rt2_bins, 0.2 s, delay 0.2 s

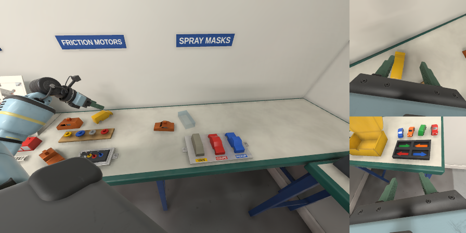R 150 -633 106, 62 -42 -67, -57 -82 -1, 58. L 454 674 110, 64 -4 -77, -7 -100 -1, 68. Base. Head 30 40. Camera 203 42 474, 67 38 -64, 49 -87 0

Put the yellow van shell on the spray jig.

0 128 128 128 128 128 128 121 128 129 127 128 128 129 98 128 128 128 128 128
